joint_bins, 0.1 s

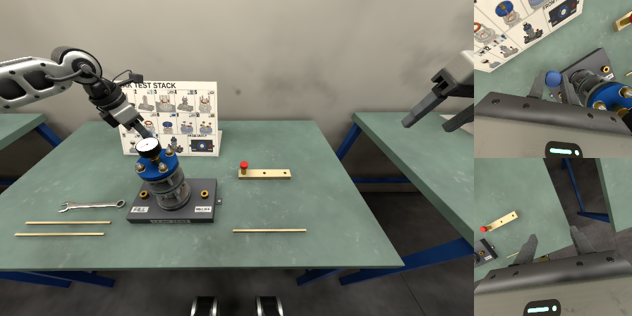R joints 118 79 -93 110 95 -103 -138, 394 -392 1120, 21 -4 -98, -20 -98 0, 64. L joints 92 58 -89 93 -86 78 -10, 510 277 1000, 19 -18 -96, -70 -71 -1, 29. Torso joints 425. Base. Head 0 46. Camera 121 0 1299, 70 0 -72, 0 -100 0

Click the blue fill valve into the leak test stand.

128 128 128 128 128 128 128 149 123 144 127 145 125 123 129 0 128 128 128 128 128 128
